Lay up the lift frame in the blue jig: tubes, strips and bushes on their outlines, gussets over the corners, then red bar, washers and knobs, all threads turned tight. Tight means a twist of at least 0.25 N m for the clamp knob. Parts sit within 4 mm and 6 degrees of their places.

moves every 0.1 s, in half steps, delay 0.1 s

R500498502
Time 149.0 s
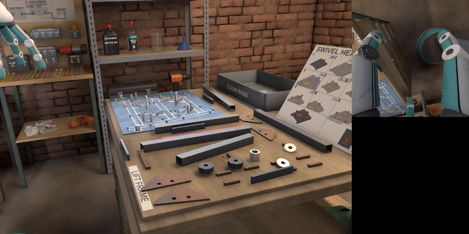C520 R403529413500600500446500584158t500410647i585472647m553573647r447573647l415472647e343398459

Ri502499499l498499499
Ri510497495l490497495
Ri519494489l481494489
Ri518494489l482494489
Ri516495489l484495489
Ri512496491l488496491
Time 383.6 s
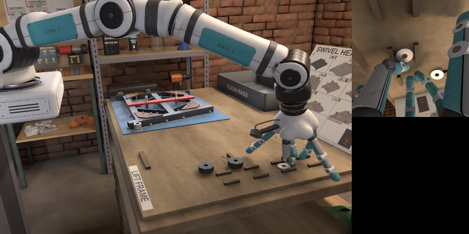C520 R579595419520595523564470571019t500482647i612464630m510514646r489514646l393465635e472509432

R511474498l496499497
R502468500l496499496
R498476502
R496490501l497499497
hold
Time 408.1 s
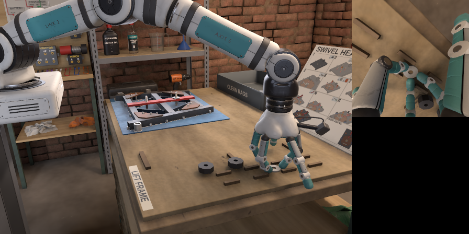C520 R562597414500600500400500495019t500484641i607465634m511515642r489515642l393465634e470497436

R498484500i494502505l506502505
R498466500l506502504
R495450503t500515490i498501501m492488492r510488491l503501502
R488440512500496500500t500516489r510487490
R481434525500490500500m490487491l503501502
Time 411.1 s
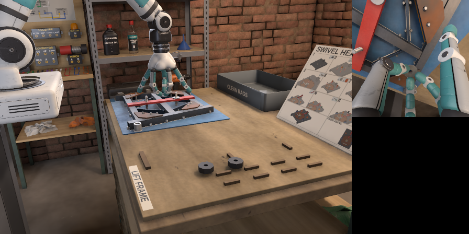C520 R485574522500600499498499400019t500484642i595469643m511514643r489514643l403469642e421444480

R445502573502470500500
R448504571502472500500
R451506566502472502500
R460510551502478502500
R473514536502486500500
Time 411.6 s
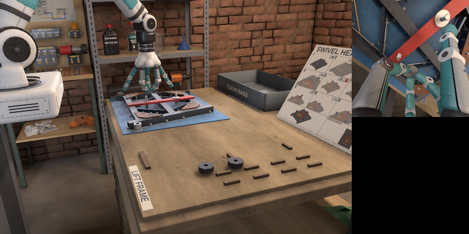C520 R472576540500600499524499403019t500484642i595469643m511514643r489514643l403469642e418445486

R485508515502492500500
hold
R498498498
hold
hold
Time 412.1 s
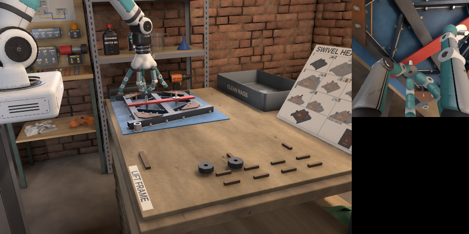C520 R468578545499600500531500405019t500484642i595469643m511514643r489514643l403469642e418446489

hold
R501498496
R501498494
hold
R499498496
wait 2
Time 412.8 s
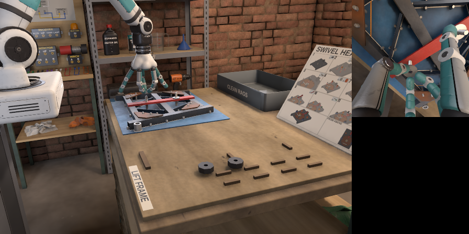C520 R468578545499600500531500405019t500484642i595469643m511514643r489514643l403469642e418446489

R498508500496500497500
R498518502493500497500
R498518502494500499500
R498512500
R498506498
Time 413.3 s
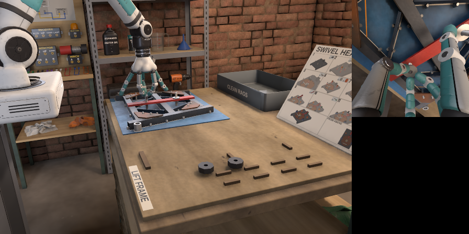C520 R468582545500600496531496405019t500484642i595469643m511514643r489514643l403469642e419448492

hold
hold
R498510498
R498520498
R498522498
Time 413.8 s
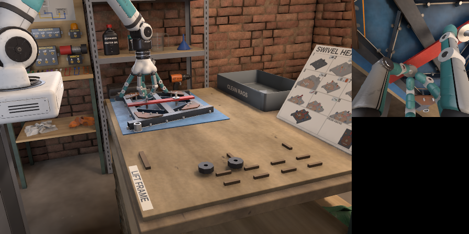C520 R468585545501600496531496405019t500484642i595469643m511514643r489515643l403469642e420450494

R498520498
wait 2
R498498498
hold
Rt500516489i504498497l501500500
Rt500509494m494493494r506492494l497499498
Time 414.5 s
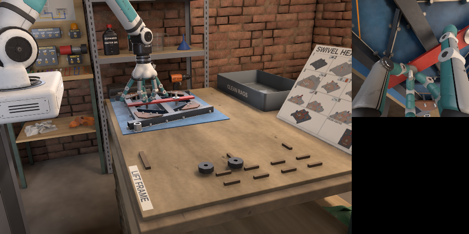C520 R468588545501600496531496405019t500484642i595469643m511514643r489515643l404469642e422451495

Rt500494501i510497493m503504500r497504500l491497493
Rt500483504i515495489m509513503r491512503l485495489
Rt500480505m510515504r490514504l486495489
Rt500486504m508511504
Rm503505502
Ri504499496r499502501
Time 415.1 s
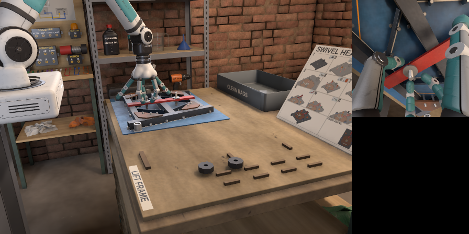C520 R468588545501600496531496405052t500465646i608464633m520527646r480527646l388463630e422451495

Ri504499496
hold
Rt500501500
hold
R500494498
R498478498
R498460498
R498452498
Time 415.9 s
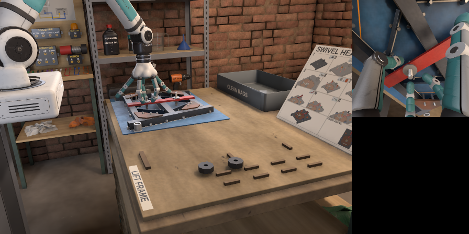C520 R468585545500600496531496405053t500466647i609464632m520528647r479528647l387463629e420449493

R498456498
R500474498
hold
hold
R498498498
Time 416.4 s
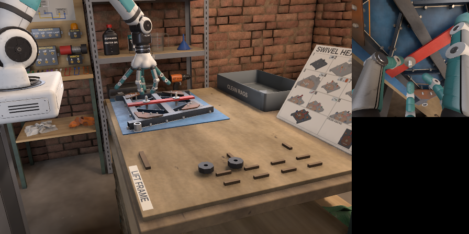C520 R468578545501600496531496405053t500466647i609464632m520528647r479528647l387463629e418447490

Rt500499500i502499498
Rt500492503i499500501m505506502r496506502l504501504
Rt500474506i491503507m515520505r485520505l512504510
Rt500457502i482506511m526535502r474535502l521507514
Rt500457498i479507512m527538498r473538498l523508514
Rt500469495m520527495r480527495l517506509
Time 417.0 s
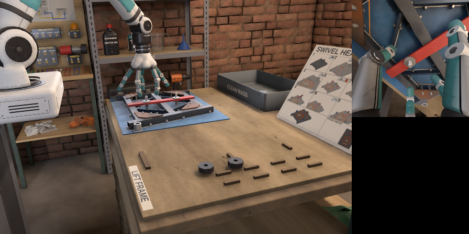C520 R468578545501600496531496405130t500426651i594469643m543559651r457559651l405469642e418447490

Rt500484496
hold
hold
hold
R506490477500492500500t500503500i498501501m499499500r501499500l502501501
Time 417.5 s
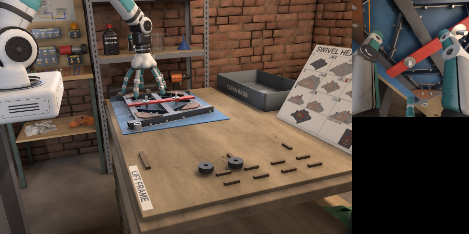C520 R468578545501600496531496405158t500410647i586472646m553572647r447572647l414472646e418447490

R515482454500482500500t500507500i494502500m497496500r503496500l505502500
R523482433500472500500t500510500i491503500m495494500r505494500l508503500
R530488418500464502500t500510500i490503500m494492500r506492500l510503500
R534492409500462502500t500509499i490503499m494492499r506492499l510503499
R534494407500460502500t500506500i490503500m494492500r506492500l510503500
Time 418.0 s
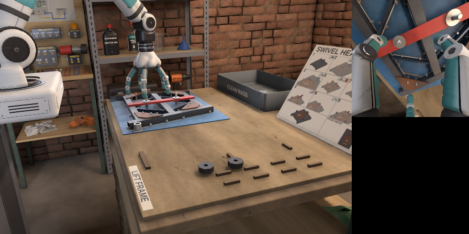C520 R475574530500600496553497415143t500421647i576475647m547564647r453564647l424476647e417444483

R533496402500458502500t500505500i490504500m494492500r506492500l510503500
R533496400500458500500t500505500i490504500m494491500r506492500l510503500
R538496399500456500500t500506500i489504500m494491500r506492500l511503500
R538498397500456502500t500507500i489503500m494491500r506492500l511503500
R538498397500456502500t500508500i489503500m493491500r506491500l511504500
